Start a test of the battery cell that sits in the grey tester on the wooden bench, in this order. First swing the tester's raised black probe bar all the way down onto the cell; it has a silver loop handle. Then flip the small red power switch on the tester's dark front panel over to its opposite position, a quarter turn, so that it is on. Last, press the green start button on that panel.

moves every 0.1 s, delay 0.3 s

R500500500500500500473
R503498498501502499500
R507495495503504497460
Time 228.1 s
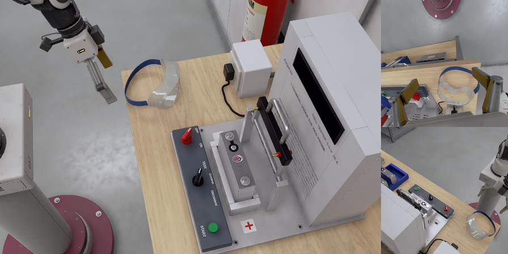C557 R445695413534593488478520596144

R514490490506508494460
R521485485509512490460
R526482482511515488460
R528480480512517488460
R529480479513517488460
R529479479513517488461
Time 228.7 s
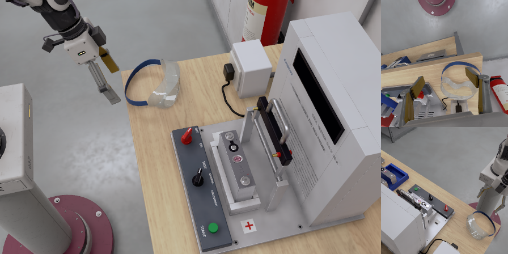C557 R448693411537592490485517597116

R529479478513516488500
R530479478513516489500
R531479477514516489500
R532478477514516489500
R532477477515516489500
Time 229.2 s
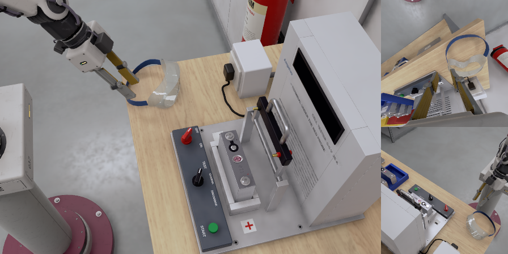C557 R461684402552585497512496599036

R532477476515516490500
R533477475516516490500
R535477474516515491500
R536476474517514491500
R537475473517514491500
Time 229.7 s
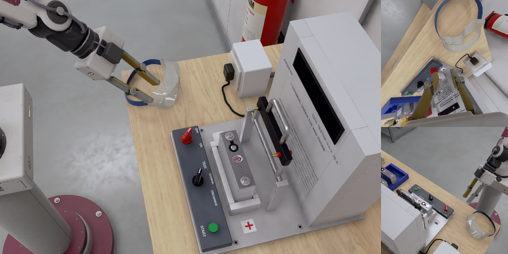C557 R474675393564577501533472590036

R538474472518514492500
R539474471518513492500
R541474469519513493500
R542473468520512494500
R544473467521511495500
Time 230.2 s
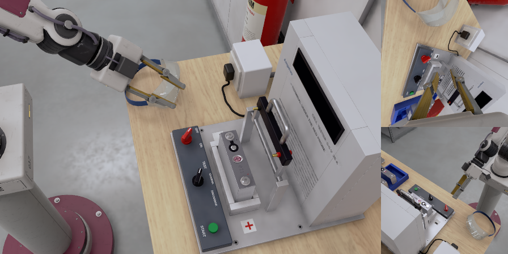C557 R489666382573568504545447572036

R546472466522510496500
R549472463523509497500
R549473463522508497500
R546475465521507498500
R542478469518506499500
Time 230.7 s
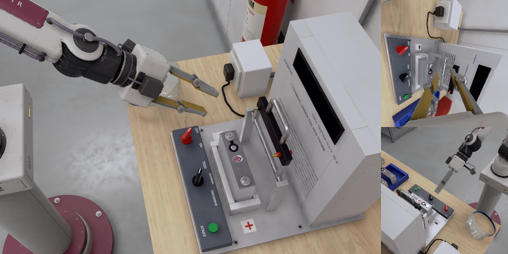C557 R507656369580559510550426545036

R532483476514505500500
R523488483509503500500
R513493490505502499500
hold
hold
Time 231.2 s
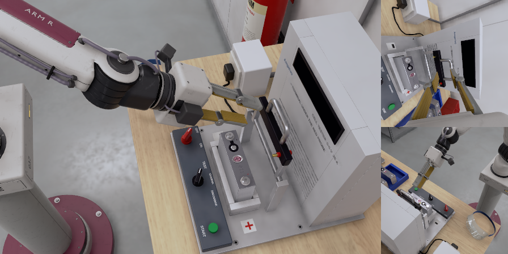C557 R525646355582554519552416517036

hold
R502500500500500500500
R510502504
R521506507
R530512510
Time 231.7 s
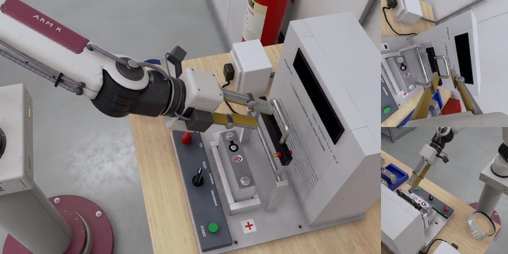C557 R529644352583553520551415512036

R533516510500500500492
R528514509
R519510506
R510505503
hold
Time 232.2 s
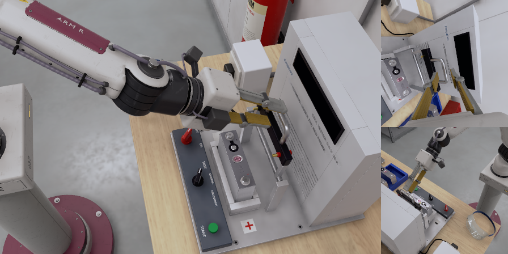C557 R537648355582553520552415513036

hold
R500500500500500500472
hold
hold
hold
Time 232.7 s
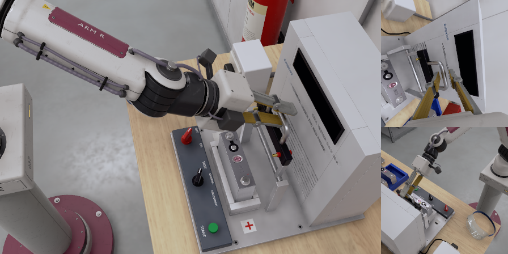C557 R542650356582553520551415512028

R499499500
R494499498
R486499496
R471502493499500501500
R459506490
R453513489
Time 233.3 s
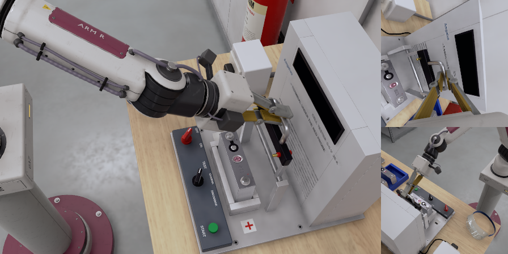C557 R542651356582553520552415512011

R452522489498500503500
R456530490
R460537491498500504500
R466542492
R473546494499500504500
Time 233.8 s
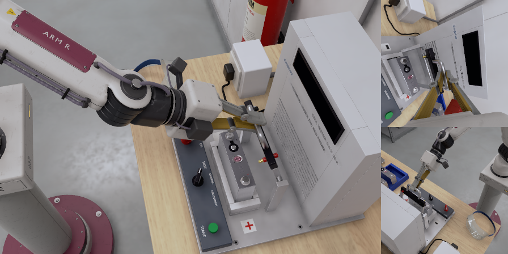C557 R527653353583552520551415511011

R480544496
R487539497500500503500
R492533499500500503500
R496527499
R498520500
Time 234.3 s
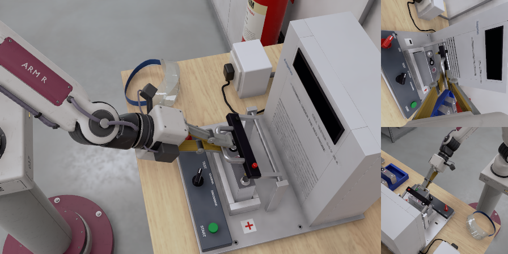C557 R513669349581555519553416513011

R499514500501500502525
hold
R499504500
hold
hold
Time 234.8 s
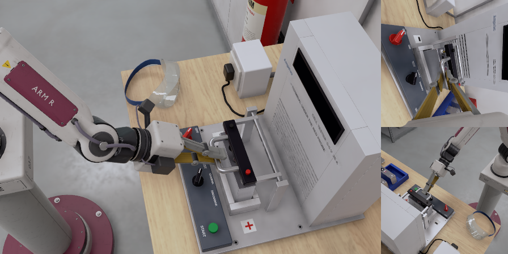C557 R512679349581556519554417514011

hold
hold
hold
R492494498501501501500
R484488497503501503500
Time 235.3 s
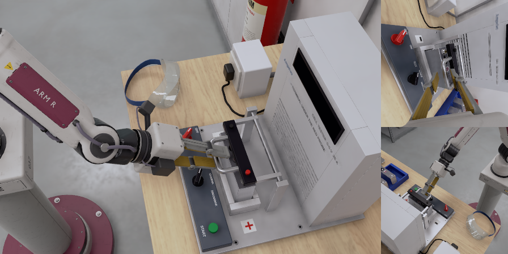C557 R511681349580557519555418513036

R478484496507502506500
R477486498512503510500
R478491504515504513500
R479497512517505514500
R482503520518505515500
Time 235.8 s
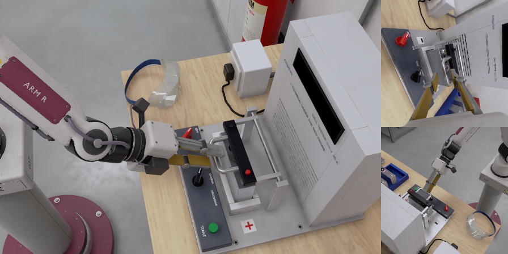C557 R507678348579559520558419510036

R485508524518505515500
R488510527518505515500
R489512528518505515500
R490512528519505515500
R491513527519505515500
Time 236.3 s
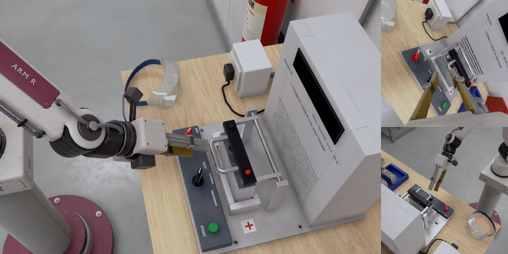C557 R499676353568567530572432487036

R492515526519505515500
R494518525518505515500
R497521522518505515500
R500523520519505515500
R502525517519505515500
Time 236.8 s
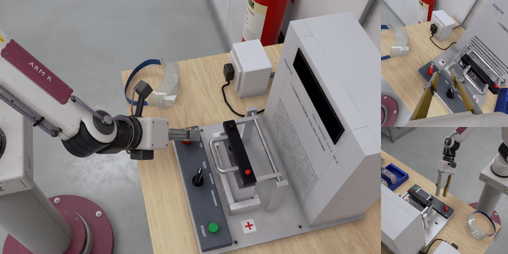C557 R495681364557570542582453468036

R504526514518505515500
R505526512516504513500
R505526511513504510492
R504521509508502506500
R503514506
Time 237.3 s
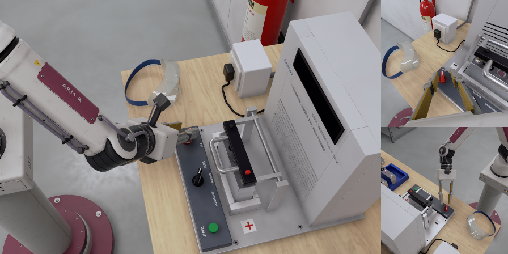C557 R495691373544568559586486451036

R502507503
hold
R500501500
R500500500500501500472
hold
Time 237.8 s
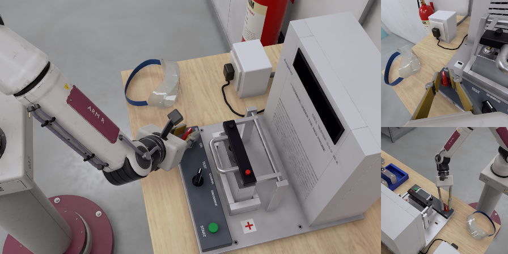C557 R496699377540564565585500448028

hold
R501500499500500500500
hold
hold
R501499499500505500500
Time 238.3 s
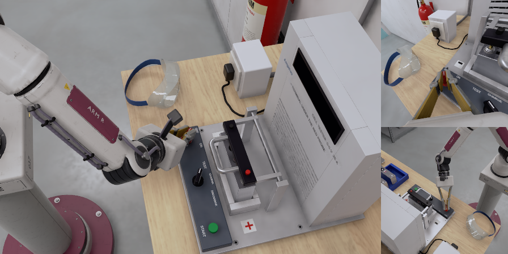C557 R496699377540564565585500447010

R501499499500510500500
R501499499500517500500
R501499499500521500500
R501499499500524500500
R501499499500524500500
R502499499500524500500
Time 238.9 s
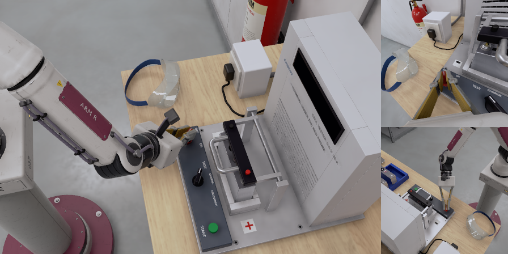C557 R496699377548564560578500437010

R502499499500524500500
R502499499500523501500
R501499499500522501500
R502499499500521501500
R502499499500520501500
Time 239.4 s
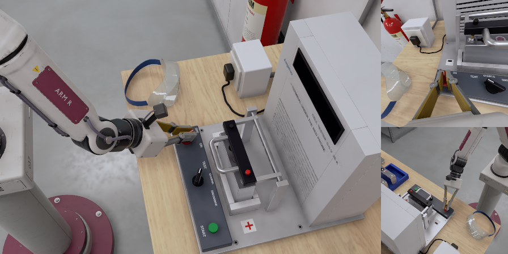C557 R496700377567564539551499414010

R502499499500519501500
R502499499501519501500
R502499499501519501500
R502499499501518501500
R502499499501518501500
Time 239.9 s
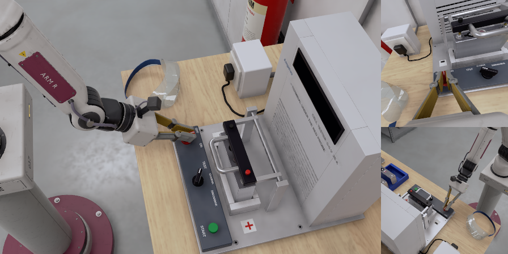C557 R496700376575564517522499403010

R502499499501518500500
R502499499501518500500
R502499499501518500500
R502499499501518500500
R502499499501519500500
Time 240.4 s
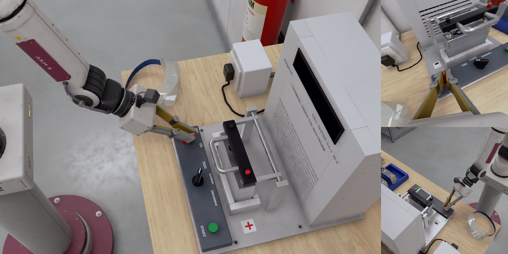C557 R496700376577564496495499400010

R502499499501520499500
R502499499501521499500
R502499499501520499500
R502499499501518499500
R501499499500514499500
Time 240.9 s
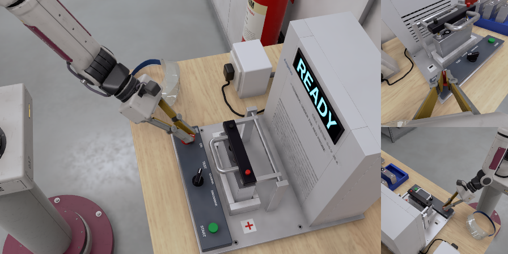C557 R496700376572565474467499405010

R501499500500510499526
R501499500500506498500
hold
hold
hold
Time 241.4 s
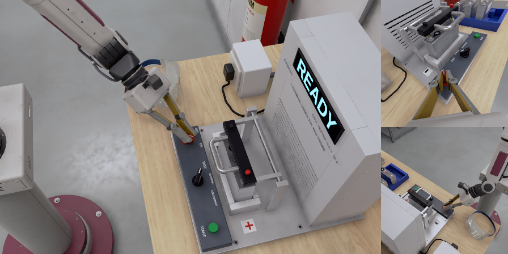C557 R496700376564565460448499415010

hold
hold
R500500500500500500500
hold
hold
R501490500
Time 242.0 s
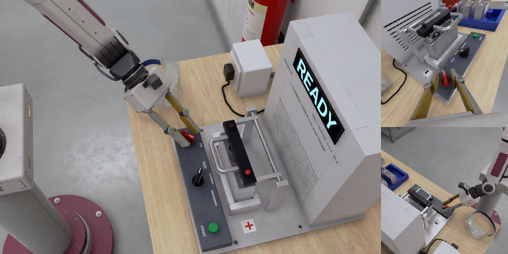C557 R496699376564564458446500416036

R501480497
R504471485
R507471470499500499464
R512480453499500498500
R514490441498500497500
R515499434
R516501432498500497500
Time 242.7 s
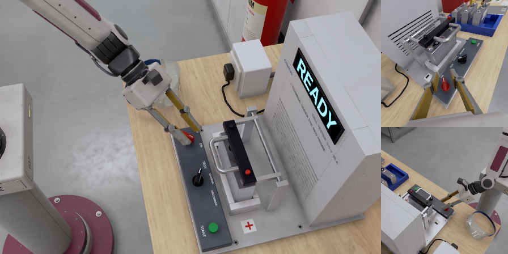C557 R497692372564564458446500416036

R516502431
R516502431498500497500
R516503432498500497500
R515506435498500497500
R512516449
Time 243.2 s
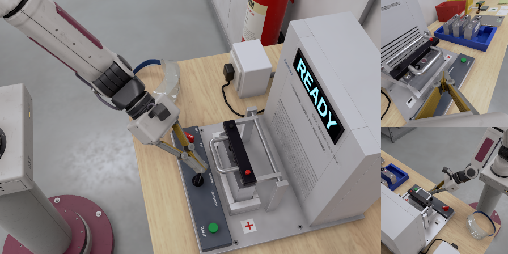C557 R504690346567561457446500416000

R507525465499500498500
R504528483
R501524494
R500517499
R500512501
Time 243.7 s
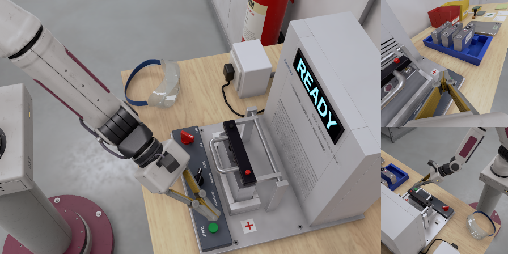C557 R510694321568558456446500416000

hold
hold
hold
R498490499
R494477496500500501540
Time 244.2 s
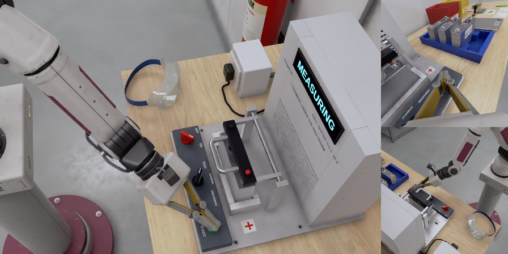C557 R510701319569557455446500416000

R483463488500500500540
R473457481500500500540
R465455476500500500540
R464457476500500500540
R470465480500500500540
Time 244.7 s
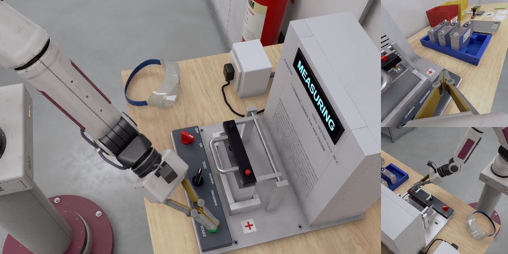C557 R508695318569557455446500416000

R478475485500500501540
R488486491500500501540
R494494496500500500540
R498499498500500500540
R499500500500500500540
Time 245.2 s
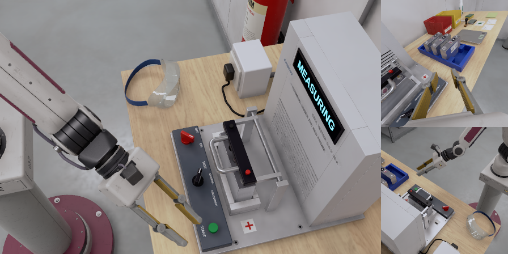C557 R495679309569557456446500416040

R500500500500500500540
R500500500500500500540
R500500500500500500522
hold
hold
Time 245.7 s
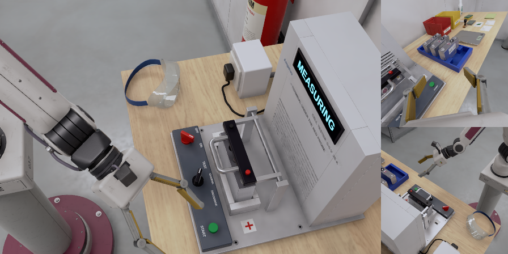C557 R493677308569557456447500415122

hold
hold
hold
hold
hold
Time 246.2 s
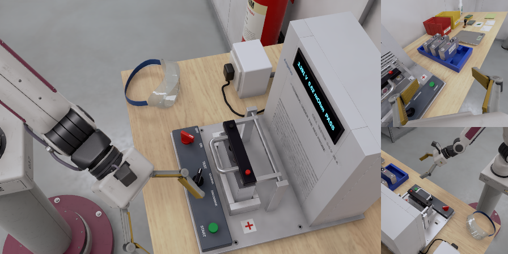C557 R493677308569557456447500415144

hold
hold
hold
hold
hold
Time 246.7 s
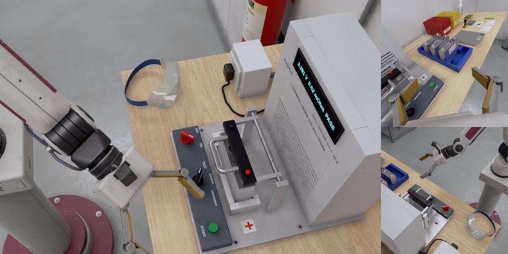C557 R493677308569557456447500415144

hold
hold
hold
hold
hold
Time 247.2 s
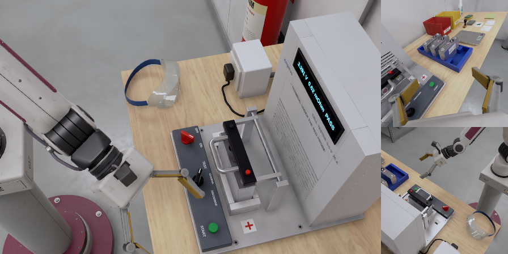C557 R493677308569557456447500415144

done
